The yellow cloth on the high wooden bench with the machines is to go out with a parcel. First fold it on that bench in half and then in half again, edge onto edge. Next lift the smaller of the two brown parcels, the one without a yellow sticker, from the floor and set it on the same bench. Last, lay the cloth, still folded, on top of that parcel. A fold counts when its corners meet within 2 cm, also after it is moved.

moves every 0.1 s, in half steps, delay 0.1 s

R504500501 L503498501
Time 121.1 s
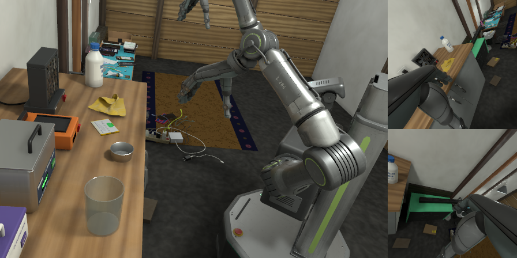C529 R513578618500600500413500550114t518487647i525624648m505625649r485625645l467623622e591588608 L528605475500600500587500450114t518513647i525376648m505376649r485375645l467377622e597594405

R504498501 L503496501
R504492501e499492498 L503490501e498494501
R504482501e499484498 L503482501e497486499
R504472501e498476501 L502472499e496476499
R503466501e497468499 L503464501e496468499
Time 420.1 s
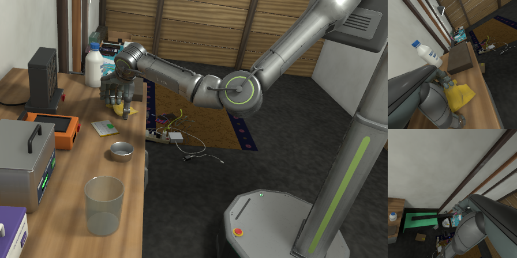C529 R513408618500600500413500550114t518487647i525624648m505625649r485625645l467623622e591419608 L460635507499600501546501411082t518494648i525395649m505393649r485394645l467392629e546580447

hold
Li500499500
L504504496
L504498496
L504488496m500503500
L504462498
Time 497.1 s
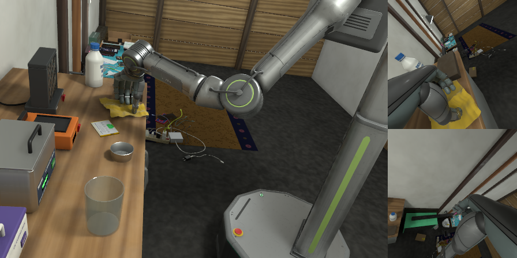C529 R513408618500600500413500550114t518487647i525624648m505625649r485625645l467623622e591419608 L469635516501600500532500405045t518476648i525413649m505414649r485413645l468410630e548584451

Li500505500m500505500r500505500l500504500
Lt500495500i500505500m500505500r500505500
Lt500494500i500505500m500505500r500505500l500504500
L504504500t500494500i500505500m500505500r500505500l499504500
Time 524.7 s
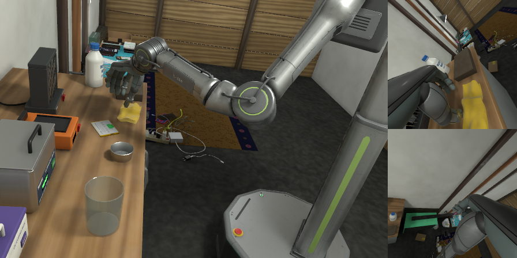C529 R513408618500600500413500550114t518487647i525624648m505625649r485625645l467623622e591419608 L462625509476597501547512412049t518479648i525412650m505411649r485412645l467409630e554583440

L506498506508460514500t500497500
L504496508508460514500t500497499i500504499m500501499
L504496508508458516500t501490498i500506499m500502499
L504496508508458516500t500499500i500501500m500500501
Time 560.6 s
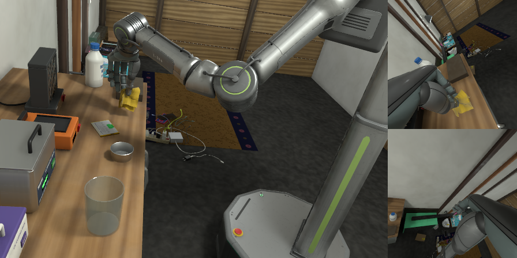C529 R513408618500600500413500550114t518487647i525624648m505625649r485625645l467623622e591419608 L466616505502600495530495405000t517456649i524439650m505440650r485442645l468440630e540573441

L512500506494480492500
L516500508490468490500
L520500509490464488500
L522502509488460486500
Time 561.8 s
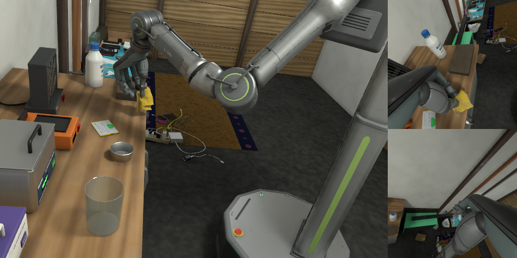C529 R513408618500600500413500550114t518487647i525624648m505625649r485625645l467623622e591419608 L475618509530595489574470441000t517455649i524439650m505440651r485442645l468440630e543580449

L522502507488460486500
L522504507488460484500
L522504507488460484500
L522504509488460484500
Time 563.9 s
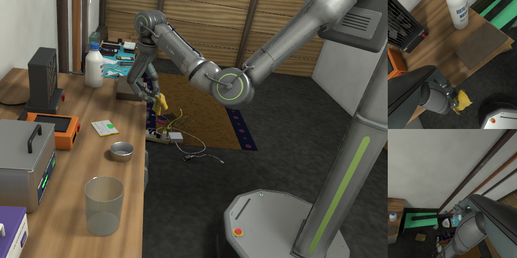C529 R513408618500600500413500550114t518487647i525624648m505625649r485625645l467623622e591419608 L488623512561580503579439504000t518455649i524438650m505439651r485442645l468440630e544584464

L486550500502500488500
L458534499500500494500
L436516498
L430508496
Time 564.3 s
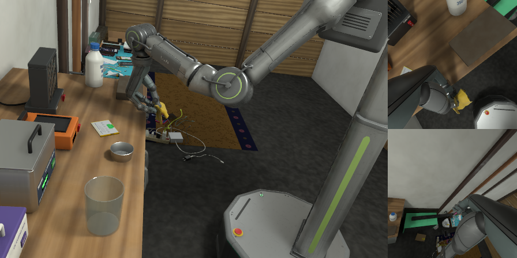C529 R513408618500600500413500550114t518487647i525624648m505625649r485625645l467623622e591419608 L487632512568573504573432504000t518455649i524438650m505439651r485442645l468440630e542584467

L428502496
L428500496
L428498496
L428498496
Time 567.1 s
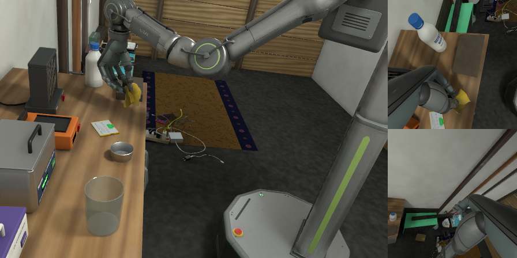C529 R513408618500600500413500550114t518487647i525624648m505625649r485625645l467623622e591419608 L463618514547581464564441451000t518455649i524438650m505439651r485442645l468440630e526571479

L504498514498544500500
L504498514498544500500
L504498514498542498500
L506500514498542498500
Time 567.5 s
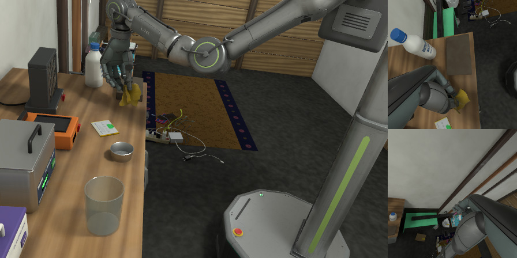C529 R513408618500600500413500550114t518487647i525624648m505625649r485625645l467623622e591419608 L463618516536580452549440437000t518455649i524438650m505439651r485442645l468440630e526571483

L508500514498544498500
L508500512498544498500
L506498512498544498500
L506498512498544498500
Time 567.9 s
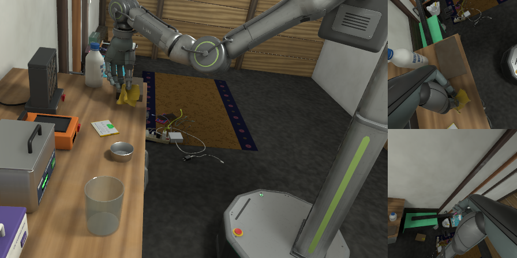C529 R513408618500600500413500550114t518487647i525624648m505625649r485625645l467623622e591419608 L463619518523579443531439427000t518455649i524438650m505439651r485442645l468440630e527571486

L506498512498542498500
L506498510500538500500
L504496508500524500500
L504498504500512500500
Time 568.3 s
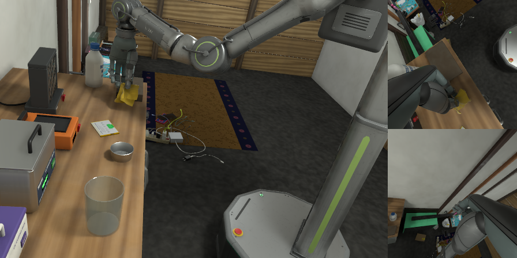C529 R513408618500600500413500550114t518487647i525624648m505625649r485625645l467623622e591419608 L463619519509578438511438423000t518455649i524438650m505439651r485442645l468440630e528572489

hold
hold
hold
L501504522494500500500
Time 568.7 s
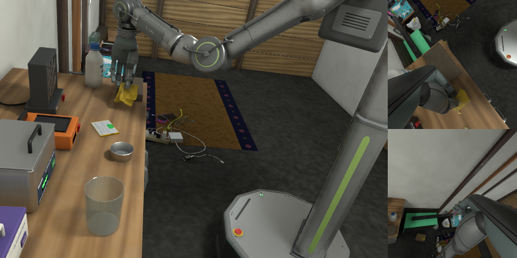C529 R513408618500600500413500550114t518487647i525624648m505625649r485625645l467623622e591419608 L463619520506578438507438422000t518455649i524438650m505439651r485442645l468440630e528572490

L501510544488500500500
L498516562486500500500
L498516564488500500500
L498518564
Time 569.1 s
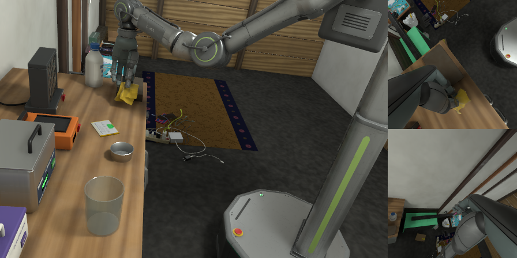C529 R513408618500600500413500550114t518487647i525624648m505625649r485625645l467623622e591419608 L462621527507574433507433426000t518455649i524438650m505439651r485442645l468440630e527570498

L500518562
L500516562
L500514562
L498508564
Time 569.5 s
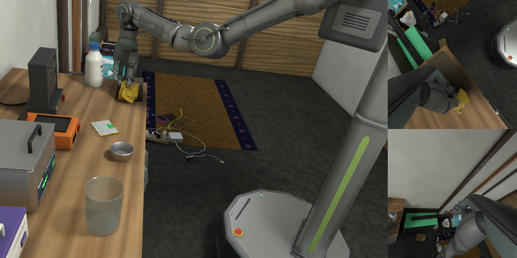C529 R513408618500600500413500550114t518487647i525624648m505625649r485625645l467623622e591419608 L462625537507573432507431428000t518455649i524438650m505439651r485442645l468440630e526566509

L500506566
L498502566
L498500566
L498498560
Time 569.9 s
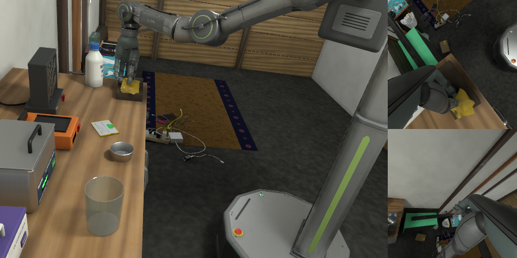C529 R513408618500600500413500550114t518487647i525624648m505625649r485625645l467623622e591419608 L461626548507573432507431428000t518455649i524438650m505439651r485442645l468440630e524559519

L499498552
L501498534
L504496516
hold
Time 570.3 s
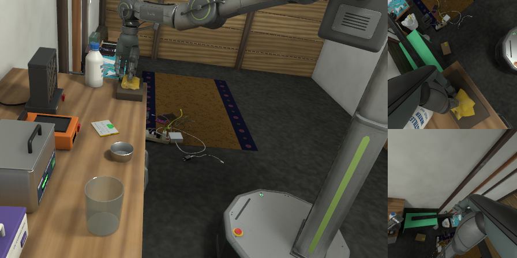C529 R513408618500600500413500550114t518487647i525624648m505625649r485625645l467623622e591419608 L459627557507573432507431428000t518455649i524438650m505439651r485442645l468440630e522548529

hold
hold
hold
hold
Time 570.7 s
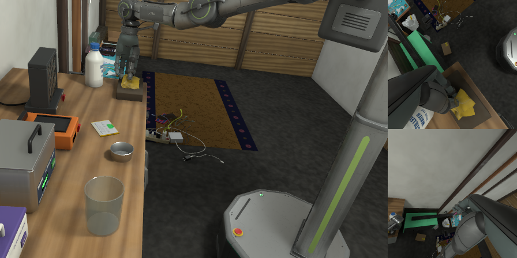C529 R513408618500600500413500550114t518487647i525624648m505625649r485625645l467623622e591419608 L459627557507573432507432427000t518455649i524438650m505439651r485442645l468440630e522547529

L508492498t503468487
L508490498t502477491i500510496m500505496r500496500l499497500
L506490496t501493497i500498499m500495498r500491500l500493500
L506490496t500505499i500490499m500488499r500486501l499488500
Lt500508499i500489499m500490499r500488500l500491500
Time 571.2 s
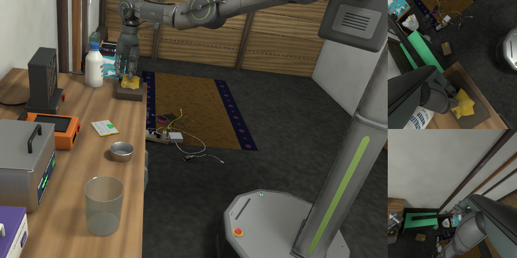C529 R513408618500600500413500550114t518487647i525624648m505625649r485625645l467623622e591419608 L459626557507573432507432427000t518454648i525437650m505437650r485439645l467437630e522548529

Lt500510500i500490499m500491499l500493500
Lt500504500i500496500m500493500l500495500
Li500500501m500493501
Lm500494502
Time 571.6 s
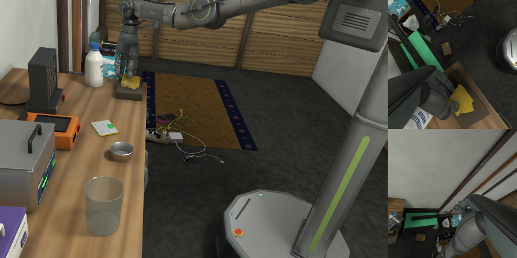C529 R513408618500600500413500550114t518487647i525624648m505625649r485625645l467623622e591419608 L459626557506573432507432427017t518462648i525426649m505429647r485427645l467426630e522548529

Li500502500m500494503
hold
Lt500501501i500499500m500493503r500499500l500499500
L508488508t500505500i500495500m500489502r500495500l500495500
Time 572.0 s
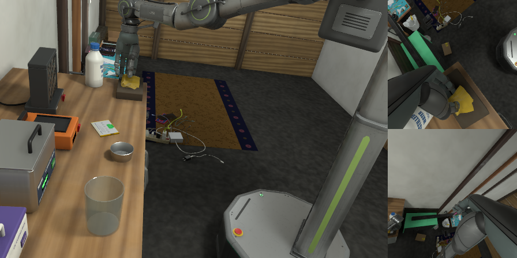C529 R513408618500600500413500550114t518487647i525624648m505625649r485625645l467623622e591419608 L459625557506573432507432427016t518462648i525428649m505428648r485427645l467424630e522548529

L507470526t500508500i500492500m500484502r500492500l500492500
L505454532t500510500i500490500m500480501r500490500l500490500
L505444522502500500500m500484500
L508440506504500500500m500499499r500496500
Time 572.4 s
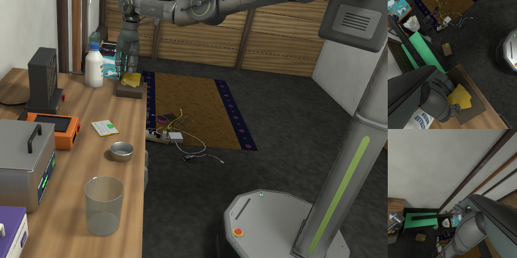C529 R513409618500600500413500550114t518487647i525624648m505625649r485625645l467623622e591419608 L459622560506573432507432427035t518469648i525420649m505413650r485419645l467416630e521544531

L508442494508500500500m500507500
L508454484516500500500m500508500
L507470476524500503500
L505484468532500503500
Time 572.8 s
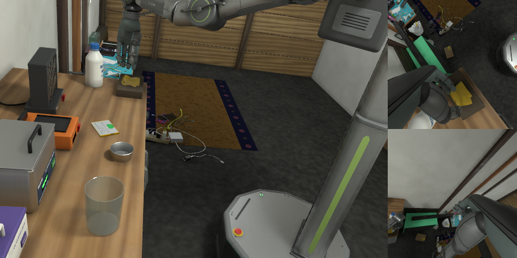C529 R513408618500600500413500550114t518487647i525624648m505625649r485625645l467623622e591419608 L459613561506576436507436424040t518473648i525416649m505414650r485415645l467413630e522550527

L505492464538500503500
L505494460540500503500
L507494460542500503500
L505494460542500503500
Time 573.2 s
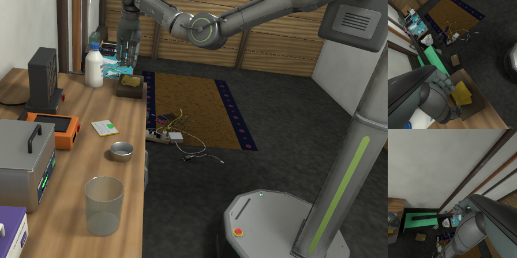C529 R513408618500600500413500550114t518487647i525624648m505625649r485625645l467623622e591419608 L459612557504588453508453412040t518473648i525416649m505415649r485415645l467413630e524562511

L505494460544500503500
L505496460544500503500
L505498462544500503500
L505498464540498503500
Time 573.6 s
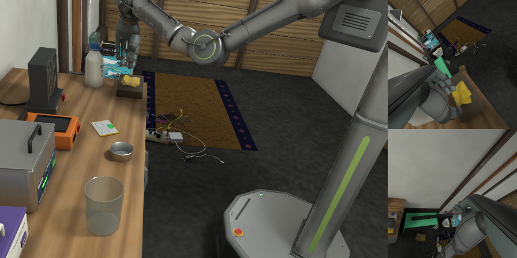C529 R513408618500600500413500550114t518487647i525624648m505625649r485625645l467623622e591419608 L460612551501597476508476403040t518473648i525416649m505415649r485415645l467413630e526570494

L505496468534498501500
L505496478526498501500
L502496488
hold
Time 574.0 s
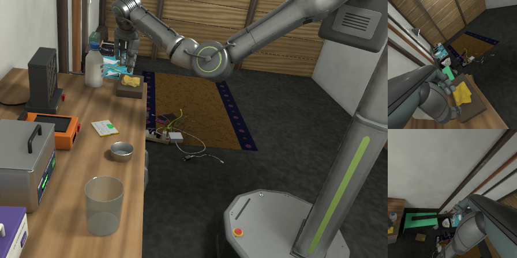C529 R513408618500600500413500550114t518487647i525624648m505625649r485625645l467623622e591419608 L460612547500600497509497400040t518473648i525416649m505415649r485415645l467413630e529573480

hold
hold
L504498500
hold
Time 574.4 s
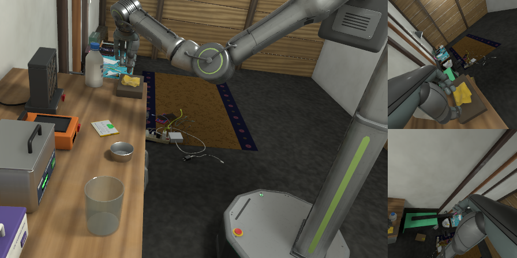C529 R513408618500600500413500550114t518487647i525624648m505625649r485625645l467623622e591419608 L460612546500600500509500400040t518473648i525416649m505415649r485415645l467413630e529574478

hold
L506498500498492502500
L508498500496482502500
L512500498496472502500
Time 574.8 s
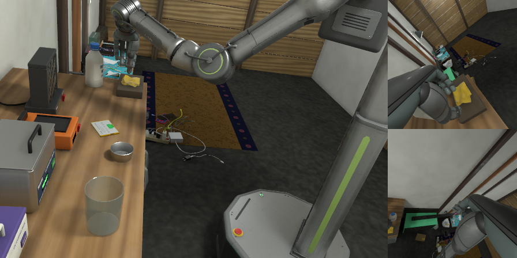C529 R513408618500600500413500550114t518487647i525624648m505625649r485625645l467623622e591419608 L460612546500600499510500401040t518473648i525416649m505415649r485415645l467413630e529574478

L512500498496464502500
L514498496494460502500
L514500496494458502500
L516500498494456504500
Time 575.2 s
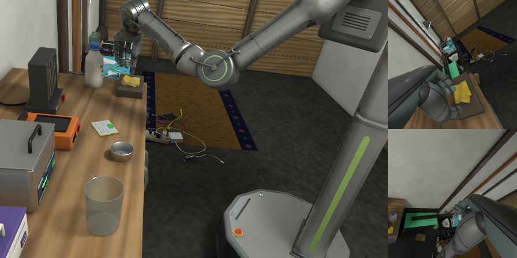C529 R513408618500600500413500550114t518487647i525624648m505625649r485625645l467623622e591419608 L462612546500600497529497404040t518473648i525416649m505415649r485415645l467413630e534578477

L516500498492456504500
L514500498492456504500
L514498498492458502500
L514500496494458502500
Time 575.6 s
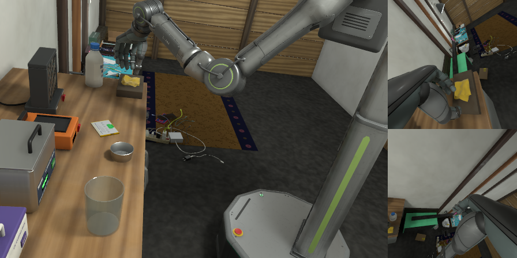C529 R513408618500600500413500550114t518487647i525624648m505625649r485625645l467623622e591419608 L464613545499600492553494415040t518473648i525416649m505415649r485415645l467413630e539583478

L514500496494458502500
L512500498492456502500
L512502498492456502500
L510502500492458500500
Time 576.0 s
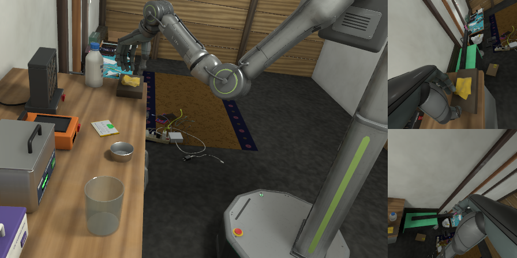C529 R513408618500600500413500550114t518487647i525624648m505625649r485625645l467623622e591419608 L466613544501599489573492432040t518473648i525416649m505415649r485415645l467413630e544587482

L508504500492458498500
L506504500492458498500
L506504502492456498500
L506504500492456498500
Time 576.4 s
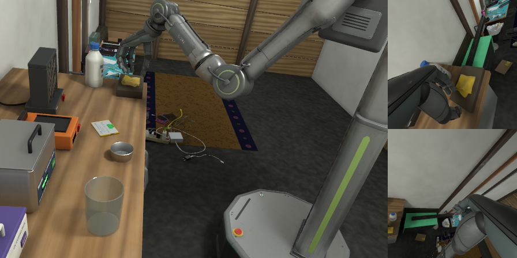C529 R513408618500600500413500550114t518487647i525624648m505625649r485625645l467623622e591419608 L467614544505599486587488453040t518473648i525416649m505415649r485415645l467413630e547588488

L506504502494458498500
L506504500494458498500
L508504500492458496500
L506504500492458496500
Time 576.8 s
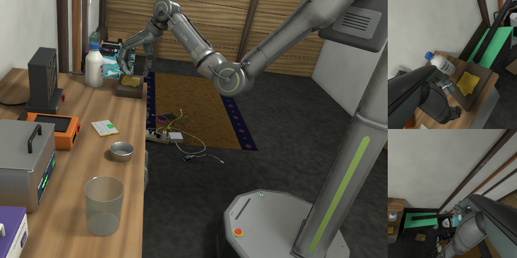C529 R513408618500600500413500550114t518487647i525624648m505625649r485625645l467623622e591419608 L468615544511598484596485477040t518473648i525416649m505415649r485415645l467413630e549589495

L506502500492460498500
L504502500494466498500
L504502500496472498500
L504500500
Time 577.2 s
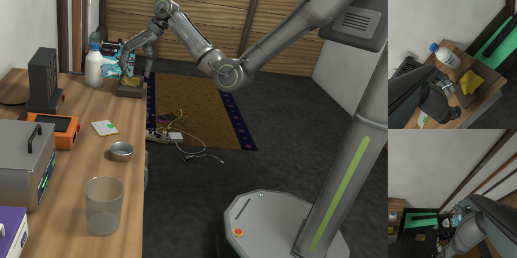C529 R513408618500600500413500550114t518487647i525624648m505625649r485625645l467623622e591419608 L468616543517597484599483501040t518473648i525416649m505415649r485415645l467413630e548587501

L504498500498492500500
hold
hold
hold
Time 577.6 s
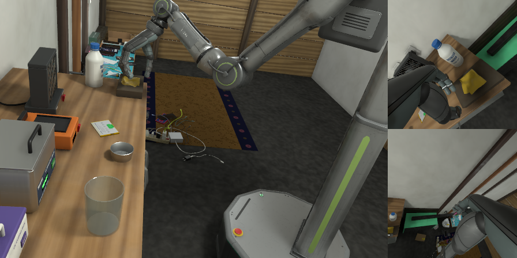C529 R513408618500600500413500550114t518487647i525624648m505625649r485625645l467623622e591419608 L469617543519597484598482509040t518473648i525416649m505415649r485415645l467413630e548587503

L512518508
L520540517
L524552517
L518546513
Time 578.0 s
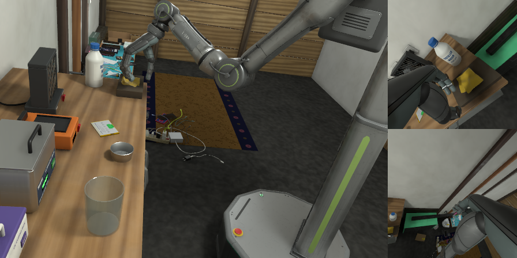C529 R513408618500600500413500550114t518487647i525624648m505625649r485625645l467623622e591419608 L470621545519597484598482509040t518473648i525416649m505415649r485415645l467413630e550588504

L512530506
hold
hold
L502498500
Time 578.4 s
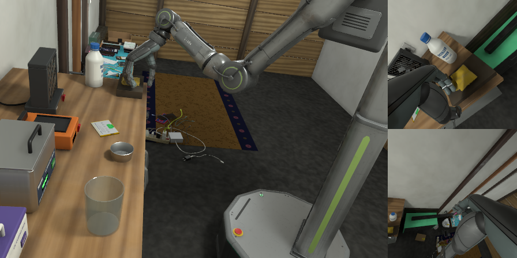C529 R513408618500600500413500550114t518487647i525624648m505625649r485625645l467623622e591419608 L472626546519597484598482509040t518473648i525416649m505415649r485415645l467413630e553590505

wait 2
L502498500
hold
L502500500
L504500500
L504500500
L504500500
hold
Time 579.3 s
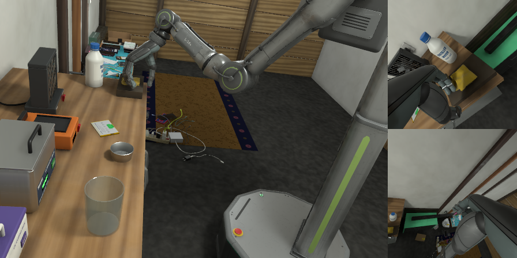C529 R513408618500600500413500550114t518487647i525624648m505625649r485625645l467623622e591419608 L472626546519597484598482509040t518473648i525416649m505415649r485415645l467413630e553590505

hold
Li500499500
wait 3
Li500499500
hold
hold
L504500502
L506500502500498500500
L508500504
L508500506
L510500508
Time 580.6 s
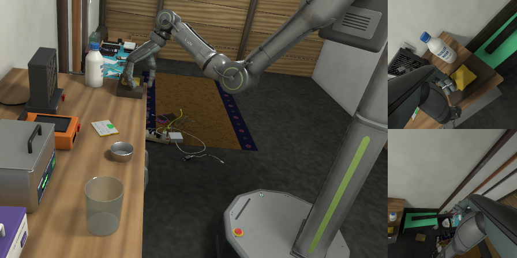C529 R513408618500600500413500550114t518487647i525624648m505625649r485625645l467623622e591419608 L472627546518597484598483509040t518473648i525415649m505415649r485415645l467413630e554590505

L510498508
L510498508i501500500
hold
hold
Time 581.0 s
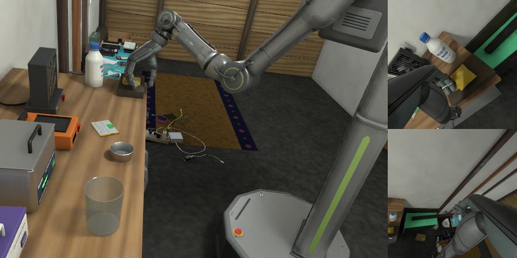C529 R513408618500600500413500550114t518487647i525624648m505625649r485625645l467623622e591419608 L473626547519597484598483510040t518473648i525415649m505415649r485415645l467413630e555590506

hold
L502500500
L500500496
L500500492
L498500488500502500500
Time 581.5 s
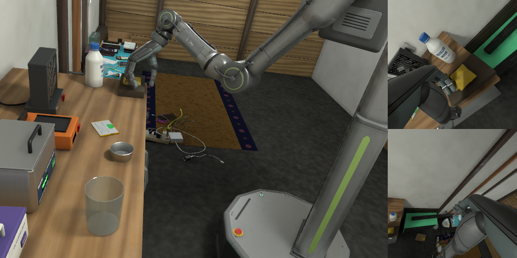C529 R513408618500600500413500550114t518487647i525624648m505625649r485625645l467623622e591419608 L473627547519597484598483509040t518473648i526416649m505415649r485415645l467413630e555590506

L496498484
L497498482i499498501
L497500482
L496500484
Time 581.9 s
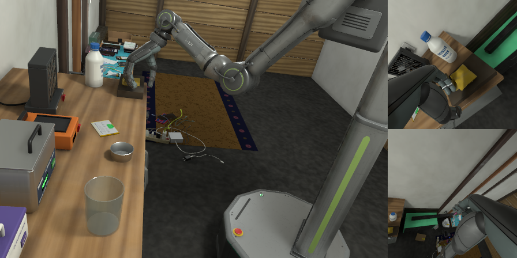C529 R513408618500600500413500550114t518487647i525624648m505625649r485625645l467623622e591419608 L472626545518597484598483508040t518473648i525416649m505415649r485415645l467413630e554590504

L496500484
L496500486
L498500488
hold
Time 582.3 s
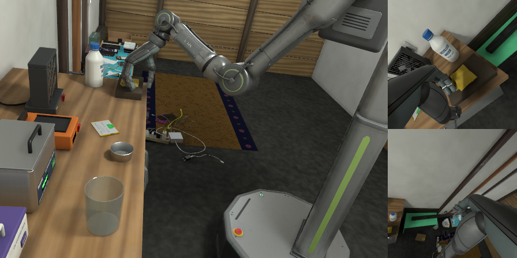C529 R513408618500600500413500550114t518487647i525624648m505625649r485625645l467623622e591419608 L471626542518597484598483508040t518473648i525416649m505415649r485415645l467413630e554590502

hold
L502500498
hold
Li501498500
hold
L502492500500498500500
L504476500500496500500
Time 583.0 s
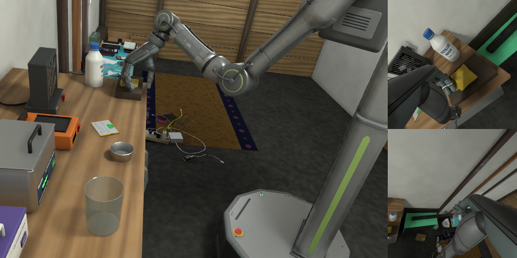C529 R513408618500600500413500550114t518487647i525624648m505625649r485625645l467623622e591419608 L471626541518597484598483509040t518473648i525416649m505415649r485415645l467413630e553590501

L502470502502490504500i500498500
L502472504502480506500i499500500
L504484506504472508500i499501500
L504490506504466510500
